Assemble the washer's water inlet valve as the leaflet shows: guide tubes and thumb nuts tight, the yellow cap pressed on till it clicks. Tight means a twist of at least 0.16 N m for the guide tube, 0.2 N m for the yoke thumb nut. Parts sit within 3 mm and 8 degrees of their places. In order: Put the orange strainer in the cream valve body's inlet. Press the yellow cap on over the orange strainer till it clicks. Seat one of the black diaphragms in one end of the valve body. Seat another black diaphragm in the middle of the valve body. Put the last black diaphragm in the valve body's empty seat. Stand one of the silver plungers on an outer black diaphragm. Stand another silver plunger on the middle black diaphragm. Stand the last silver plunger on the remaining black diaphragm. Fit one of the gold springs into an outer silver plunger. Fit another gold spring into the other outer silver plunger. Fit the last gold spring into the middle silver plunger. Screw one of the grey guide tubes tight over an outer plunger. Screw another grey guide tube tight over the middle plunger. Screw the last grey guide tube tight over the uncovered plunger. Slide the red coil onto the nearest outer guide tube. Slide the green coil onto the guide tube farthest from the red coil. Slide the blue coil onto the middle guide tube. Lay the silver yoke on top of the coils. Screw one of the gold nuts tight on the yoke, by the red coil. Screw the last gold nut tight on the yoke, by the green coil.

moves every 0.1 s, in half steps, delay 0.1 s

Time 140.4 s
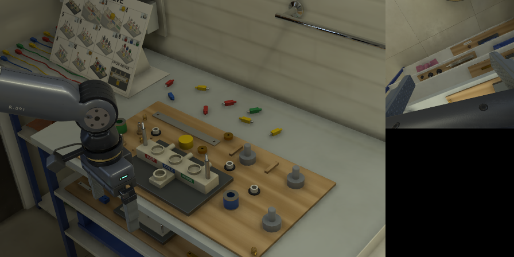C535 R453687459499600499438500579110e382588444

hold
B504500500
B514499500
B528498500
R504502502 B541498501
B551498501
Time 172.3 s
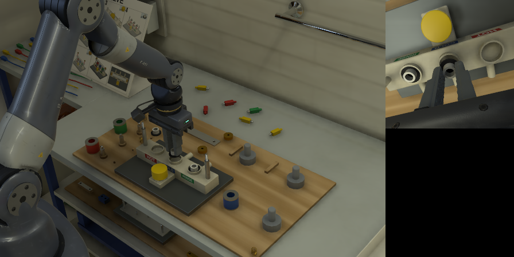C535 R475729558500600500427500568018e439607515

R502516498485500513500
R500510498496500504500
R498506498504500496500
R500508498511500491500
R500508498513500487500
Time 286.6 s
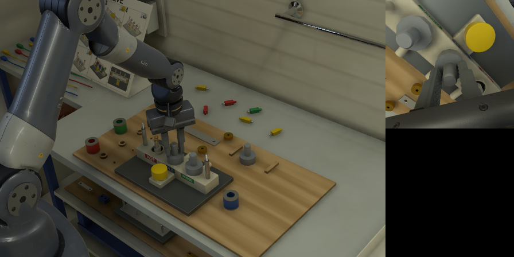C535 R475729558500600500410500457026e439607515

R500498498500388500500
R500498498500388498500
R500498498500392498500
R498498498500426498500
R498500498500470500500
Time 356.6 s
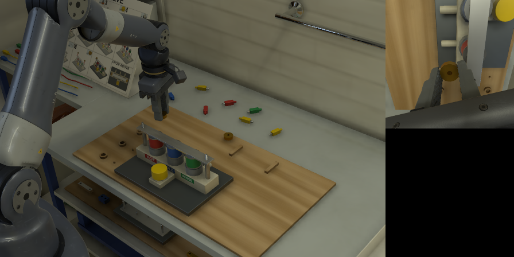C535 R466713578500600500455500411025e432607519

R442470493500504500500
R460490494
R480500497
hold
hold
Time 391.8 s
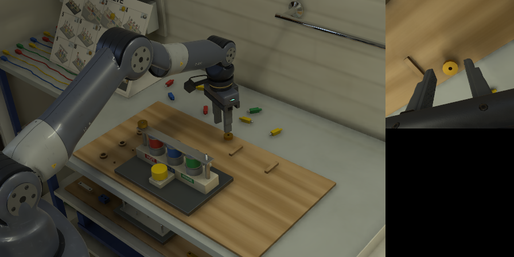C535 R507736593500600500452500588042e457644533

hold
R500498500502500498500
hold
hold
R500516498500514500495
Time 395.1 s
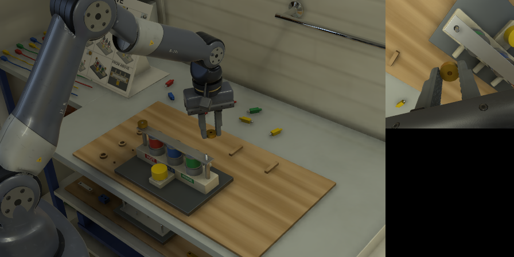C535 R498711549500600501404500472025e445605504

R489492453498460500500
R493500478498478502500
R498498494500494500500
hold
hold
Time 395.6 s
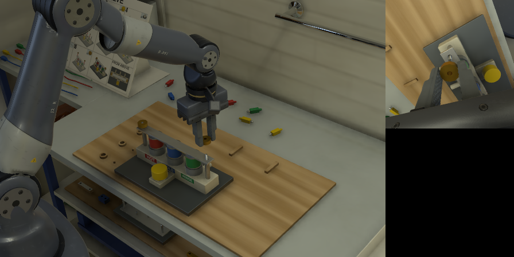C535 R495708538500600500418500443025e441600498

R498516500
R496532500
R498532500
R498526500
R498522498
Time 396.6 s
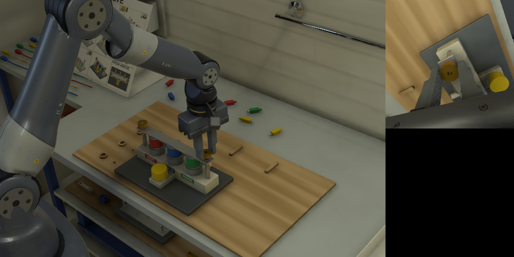C535 R495719539500600500418500443025e445603501

hold
R498500498500548500500
R498500498500598502500
R498500498500614502500
R498500498502616502500
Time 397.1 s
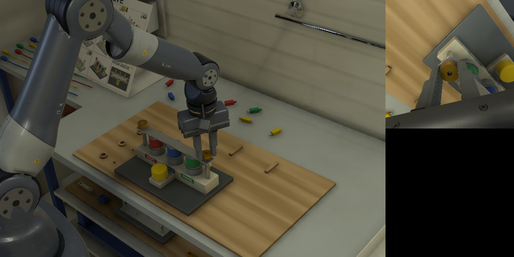C535 R495719539500600500403500477024e445603501

R500500498502618502500
R500500498500618502500
R500500498500614502500
R500500498502618502500
R500500498502616502500
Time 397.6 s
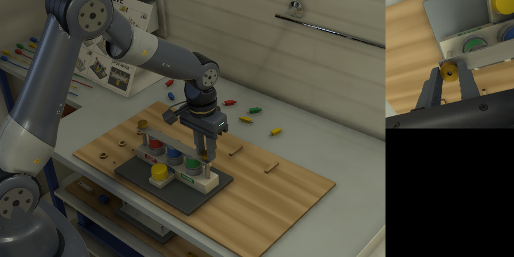C535 R495719539500600500436500576024e445604501

R500500498502616502500
R500500498502616502500
R500500498502618500500
R500500498502618500500
R500500498502616500500
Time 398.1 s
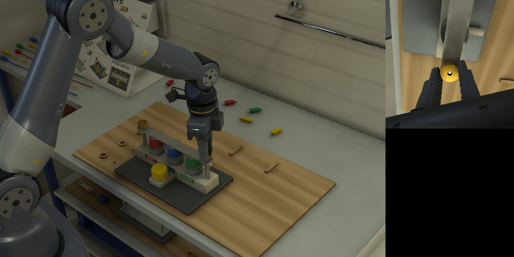C535 R495719539500600499529500596024e445604502

R500500496502618500500
R500500496502618500500
R500500496502616500500
R500500496502618500500
R500500496502618500500
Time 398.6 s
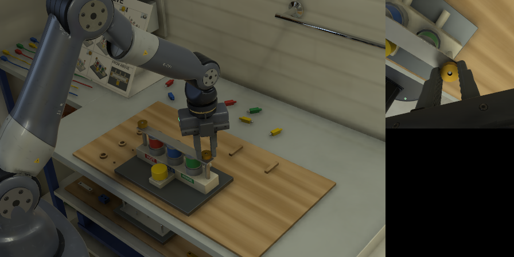C535 R495719539500600500600500505024e446604502

R498500496502610500500
R498500496500568500500
hold
R498500496500504500500
hold
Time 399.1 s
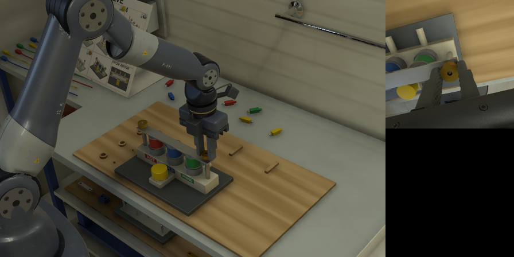C535 R495719539500600500577500436024e445604501

R500498498
hold
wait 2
R498498498500500500510
hold
hold
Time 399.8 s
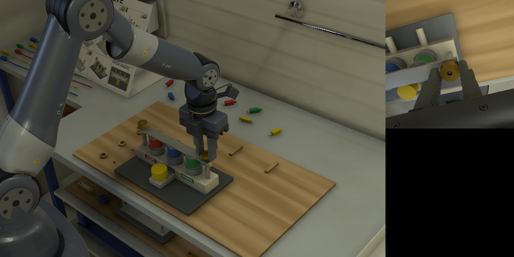C535 R495719539500600500576500435032e445604501

hold
R500500498500496500500
R500500498500460500500
R500500498500416500500
R500498500500396500500
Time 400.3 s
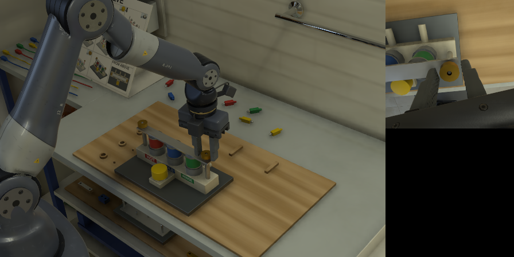C535 R495719539500600500588500453034e445604501

R498498500500390498500
R498500498500390498500
R498500498498390498500
R500498498498390500500
R500498498500388500500
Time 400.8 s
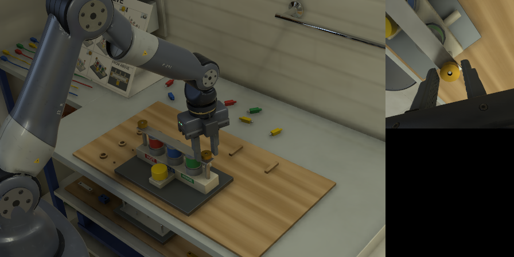C535 R495719539500600500585500553034e445604502

R500500498500388500500
R498500498500390498500
R498498500500390498500
R500498498500390500500
R500498498498390500500
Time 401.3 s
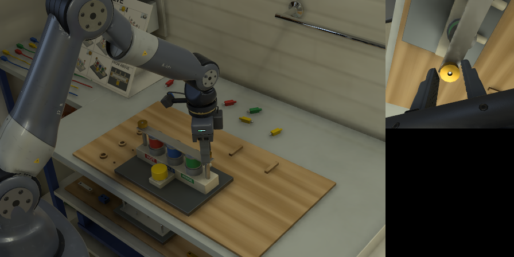C535 R495719539500600500506500600034e445604501

R500498498498390498500
R498498500500390498500
R498500498500390500500
R500500498500388500500
R500498498500390498500
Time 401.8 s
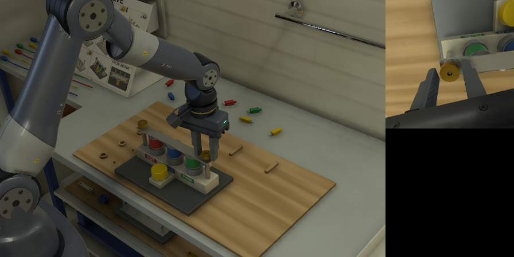C535 R495719539500600500410500545034e445604501

R498498498500390498500
R498498500498388498500
R500500500498388498500
R500500498500388500500
R500498498500388500500
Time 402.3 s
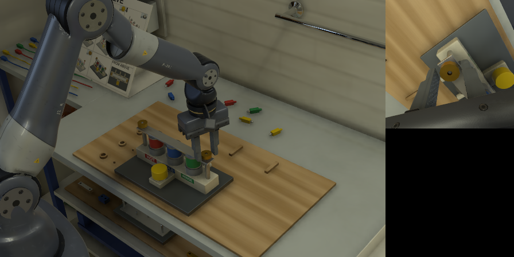C535 R495719539500600500411500454034e445604502

R498498498500392498500
R498498498500388498500
R500500498500392498500
R500500500500426498500
R498498498500472500500
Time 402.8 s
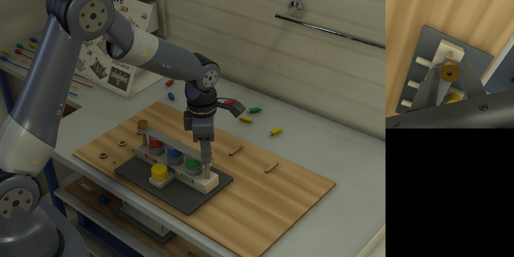C535 R495719539500600501503501400034e445604501

hold
R500498498
R500500500500500500466
hold
hold
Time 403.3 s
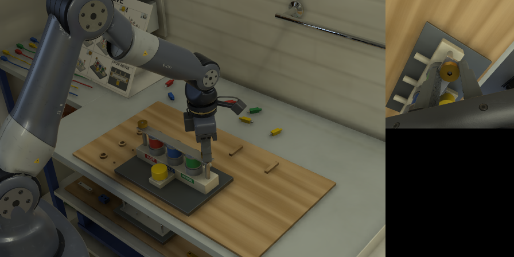C535 R495719539500600500509500400025e446604501

hold
R500498498500504500500
R500498498500538500500
R500498498500584500500
R498498498500606500500
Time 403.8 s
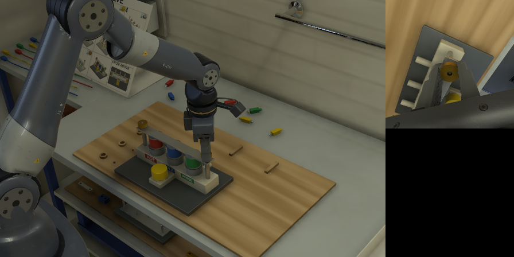C535 R495719539500600500488500401024e446604501

R498498498502612500500
R498498498502610502500
R500498498502610502500
R500498498502614502500
R500498498502612500500
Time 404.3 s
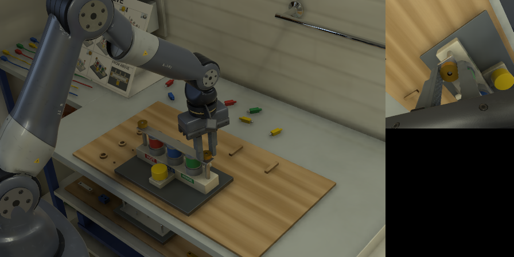C535 R495719539500600500408500462024e445604502

R500498498502610500500
R500498498502610502500
R500498498502610502500
R500498498500612502500
R500498498500612502500
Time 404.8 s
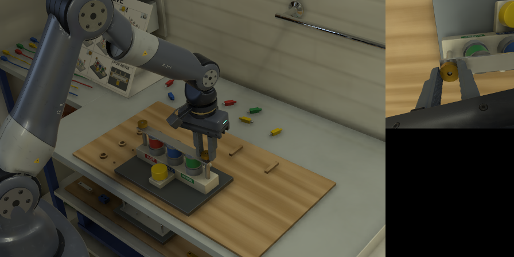C535 R495719539500600500415500553024e445604501

R500498498502610502500
R500498498502612500500
R500498498502610500500
R500498498502610502500
R500498498502612500500
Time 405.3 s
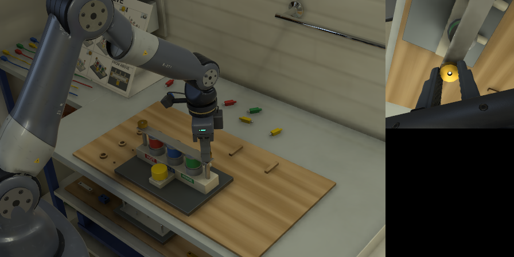C535 R495719539500600499514501599024e445604502

R500498498502614500500
R500498498502612500500
R500498498502610500500
R500498498502612500500
R500498498502610500500
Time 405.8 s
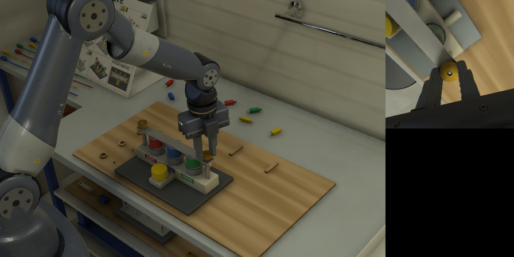C535 R495720539500600499594500535024e446604502

R500498498502612500500
R500498498502612500500
R500498498502608500500
R500498498502572500500
R500498498500530500500
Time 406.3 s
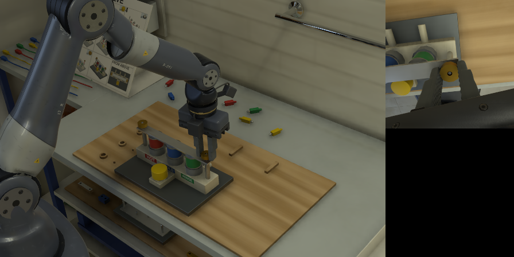C535 R495720539500600500584500445024e446604502

hold
hold
R500498498500500500510
hold
hold
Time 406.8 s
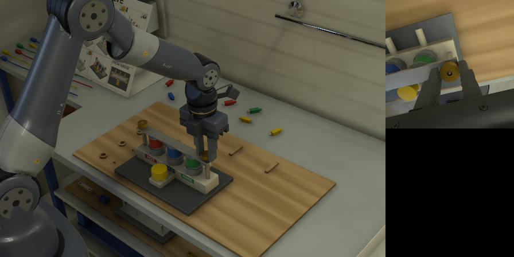C535 R495719539500600500575500434032e446604502

hold
R498500500500496500500
R498500500500462500500
R498500498500418500500
R498498498500394498500
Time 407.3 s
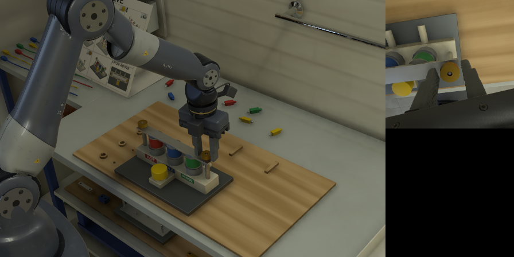C535 R495720539500600500588500452034e446604502

R498498498500390498500
R498498498500388500500
R500498498500390500500
R500498498500390498500
R500500500500388498500
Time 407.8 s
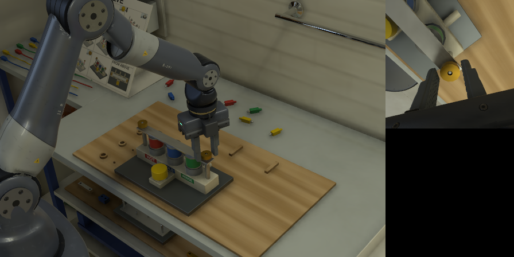C535 R495719539500600500585500552034e446604502

R500500500500390500500
R500498498498388500500
R498498498498388498500
R498498498500390498500
R498500498500390500500
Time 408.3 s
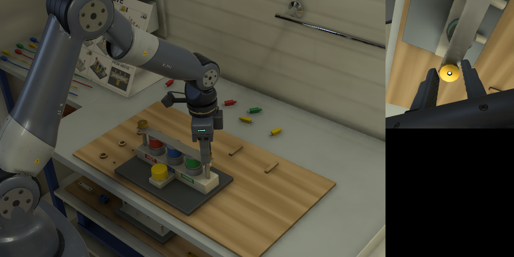C535 R495720539500600500497500600034e445604502

R500500498500390500500
R500498500500390498500
R500498498500390498500
R498498498498388498500
R500500498498388498500
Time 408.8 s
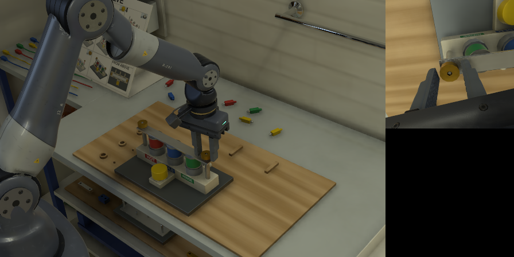C535 R495719539500600501417500556034e445604501

R500498500500390500500
R500498498500390500500
R498500498500390498500
R498500498498388498500
R498498500498388498500
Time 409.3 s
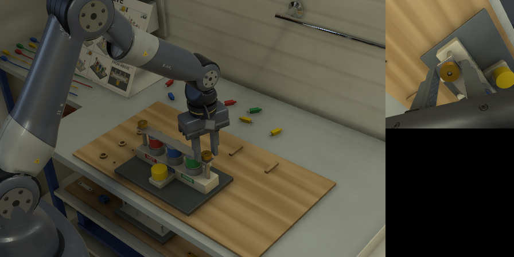C535 R495720539500600500416500445034e446604501

R500498500500390500500
R500498498500388500500
R500500498500394498500
R498500498500428498500
R498498498500472500500
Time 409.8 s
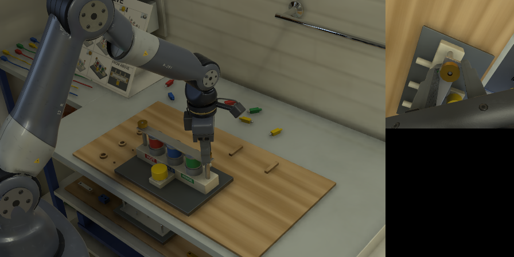C535 R495720539500600500501500400034e446604502

hold
hold
R500500498500500500466
hold
hold
R498498498
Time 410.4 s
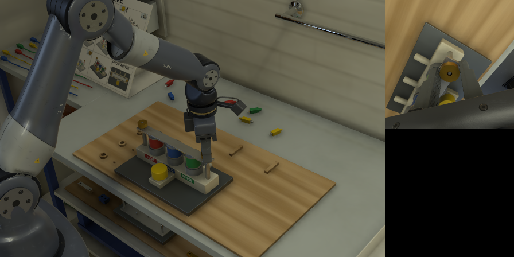C535 R495720539500600500507500400025e446604502

R498498498500504500500
R498498498500538500500
R498498498502582500500
R498498498502606500500
R498498498502610502500
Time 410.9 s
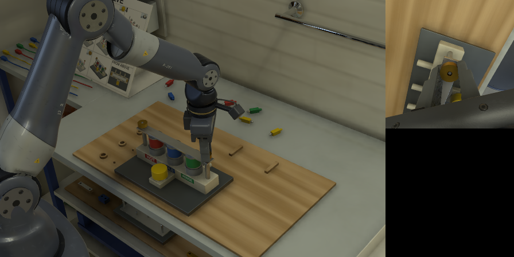C535 R495720539500600500477500403024e446604502

R498498498502610502500
R498498498502612500500
R498498500502610500500
R498498500502612502500
R498498500502612502500
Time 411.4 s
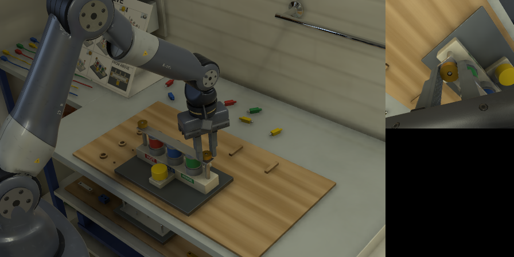C535 R495720539500600500404500471024e445604502

R498498498502610502500
R500498498502610502500
R500498498502612502500
R500498498502612502500
R498498500502612502500
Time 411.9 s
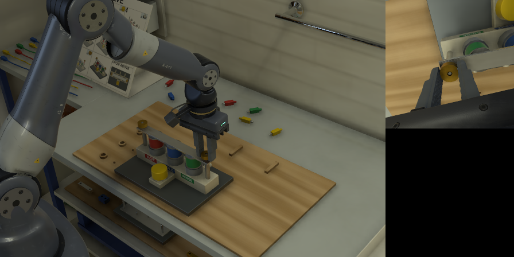C535 R495720539500600500428500570024e446604502

R498498500502612502500
R498498498502610500500
R500498498502610500500
R500498498504610500500
R500498498504610500500
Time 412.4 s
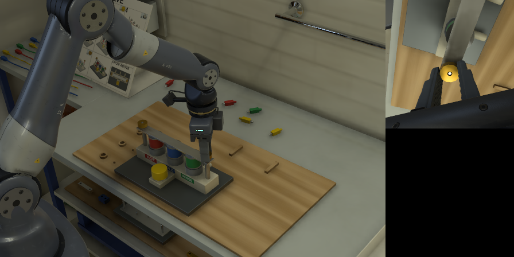C535 R495720539500600499526501597024e446604502

R500498498502612500500
R500498498502612500500
R498498498502610500500
R498498498502610500500
R498498498502610500500
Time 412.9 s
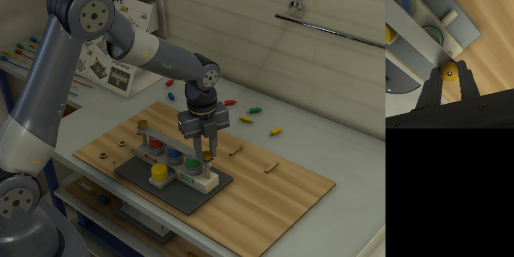C535 R495720539500600499597500525024e446604502

R498498498502612500500
R498498498502610500500
R498498498502574500500
hold
hold
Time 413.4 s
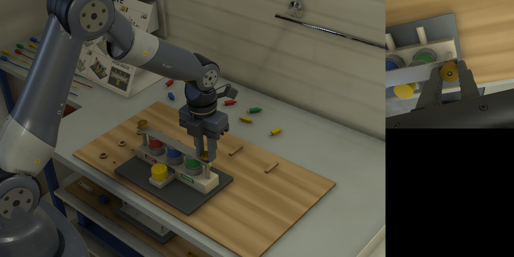C535 R495720539500600500577500437024e446604502

R498498498502500500500
R498498498502500500510
hold
hold
hold
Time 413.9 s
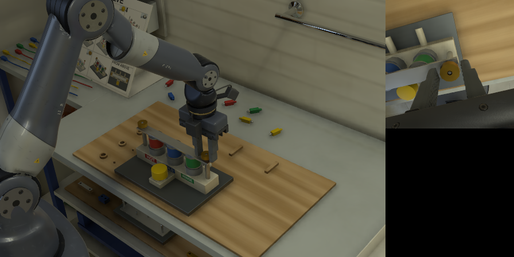C535 R495720539500600500576500435034e445604502

R500498500500496500500
R500498500500462500500
R500500498500418500500
R500500498500396498500
R500498498500390498500
